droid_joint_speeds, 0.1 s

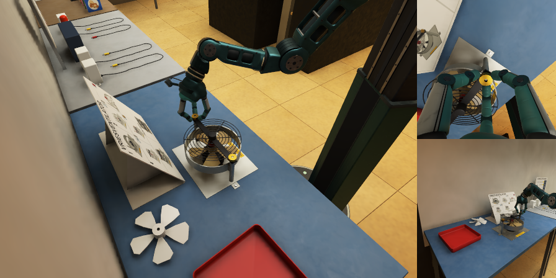R joints 0 26 80 21 -73 146, 580 36 133, 0 -1 -100, -83 -55 1, 23, tips 0 -23 152, 16 9 153, -16 9 152. Torso joints 841. Base. Camera 545 717 717, -1 -69 -72, -100 5 -4

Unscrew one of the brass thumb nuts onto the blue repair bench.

[0.16, 0.47, -0.81, 0.83, -1.01, -2.02, 0.96, 0.000, 0.013, -0.012, -0.017, -0.014, -0.017, 0.016, -0.014, -0.018, 0.000, 0.000, 0.000, 0.00]
